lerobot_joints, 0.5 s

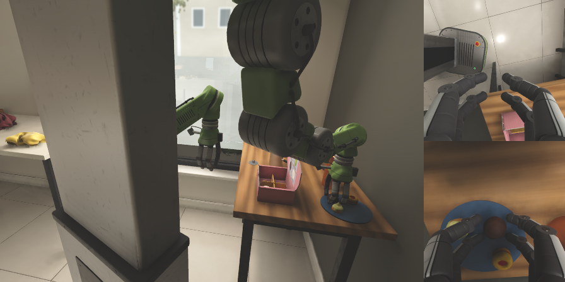R joints 17 11 42 35 145 108 109, 553 -346 823, 0 0 -100, 95 32 0, 38, tips 19 -27 146, 18 27 146, -18 27 147, -18 -27 147. L joints -25 -39 56 100 108 162 -38, 323 81 929, 0 0 -100, 99 16 0, 23, tips 18 20 146, 18 -20 146, -18 -20 147, -18 20 147. Torso joints 766. Base. Camera -296 -334 1308, 78 51 -35, 56 -83 3
{"right_j1.pos": 17.4, "right_j2.pos": 11.4, "right_j3.pos": 42.2, "right_j4.pos": 35.3, "right_j5.pos": 145.4, "right_j6.pos": 108.1, "right_j7.pos": 109.1, "right_grip.pos": 30, "right_thumb_x.pos": 18.6, "right_thumb_y.pos": -26.8, "right_thumb_z.pos": 146.1, "right_index_x.pos": 18.4, "right_index_y.pos": 27.1, "right_index_z.pos": 146.3, "right_middle_x.pos": -18.4, "right_middle_y.pos": 27.0, "right_middle_z.pos": 146.7, "right_ring_x.pos": -18.4, "right_ring_y.pos": -27.0, "right_ring_z.pos": 146.5, "left_j1.pos": -25.4, "left_j2.pos": -38.6, "left_j3.pos": 56.2, "left_j4.pos": 99.9, "left_j5.pos": 108.0, "left_j6.pos": 161.9, "left_j7.pos": -37.9, "left_grip.pos": 18, "left_thumb_x.pos": 18.5, "left_thumb_y.pos": 19.6, "left_thumb_z.pos": 146.5, "left_index_x.pos": 18.4, "left_index_y.pos": -19.7, "left_index_z.pos": 146.4, "left_middle_x.pos": -18.4, "left_middle_y.pos": -19.8, "left_middle_z.pos": 147.1, "left_ring_x.pos": -18.4, "left_ring_y.pos": 19.9, "left_ring_z.pos": 146.8, "t1.pos": 766.2, "forward.pos": 0.0, "left.pos": 0.0, "turn_left.pos": 0.0}

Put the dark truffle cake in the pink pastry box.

{"right_j1.pos": 17.4, "right_j2.pos": 11.3, "right_j3.pos": 42.3, "right_j4.pos": 35.4, "right_j5.pos": 145.4, "right_j6.pos": 108.1, "right_j7.pos": 109.1, "right_grip.pos": 21, "right_thumb_x.pos": 18.6, "right_thumb_y.pos": -20.0, "right_thumb_z.pos": 146.1, "right_index_x.pos": 18.4, "right_index_y.pos": 20.7, "right_index_z.pos": 146.3, "right_middle_x.pos": -18.4, "right_middle_y.pos": 19.0, "right_middle_z.pos": 146.7, "right_ring_x.pos": -18.4, "right_ring_y.pos": -18.9, "right_ring_z.pos": 146.5, "left_j1.pos": -25.4, "left_j2.pos": -38.6, "left_j3.pos": 56.2, "left_j4.pos": 99.9, "left_j5.pos": 108.0, "left_j6.pos": 161.9, "left_j7.pos": -37.8, "left_grip.pos": 18, "left_thumb_x.pos": 18.5, "left_thumb_y.pos": 19.7, "left_thumb_z.pos": 146.4, "left_index_x.pos": 18.4, "left_index_y.pos": -19.8, "left_index_z.pos": 146.4, "left_middle_x.pos": -18.4, "left_middle_y.pos": -19.9, "left_middle_z.pos": 147.0, "left_ring_x.pos": -18.4, "left_ring_y.pos": 20.0, "left_ring_z.pos": 146.8, "t1.pos": 766.2, "forward.pos": 0.0, "left.pos": 0.1, "turn_left.pos": 0.0}
